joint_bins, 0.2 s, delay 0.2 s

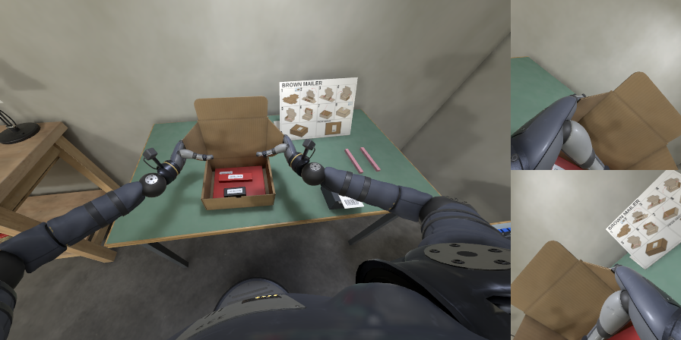R joints 30 55 -57 111 146 28 -3, 589 -158 1044, 53 83 -14, 84 -54 0, 96, tips 15 -23 117, 21 116 119, 4 117 119, -13 118 115, -29 115 94. L joints 52 45 -78 97 134 16 16, 621 58 1044, 28 -95 -13, -96 -28 0, 96, tips 15 23 117, 21 -117 118, 4 -117 119, -12 -118 116, -29 -115 94. Torso joints 772. Base. Head -13 51. Camera 123 -17 1478, 61 -14 -78, -23 -97 0

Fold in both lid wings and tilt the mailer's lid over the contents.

127 105 128 129 124 166 114 255 128 128 128 128 129 127 128 128 128 128 128 128 128 128 128 126 113 125 134 141 172 111 255 128 128 128 128 128 128 128 128 128 128 128 128 128 128 128 128 128 128 128 128 128
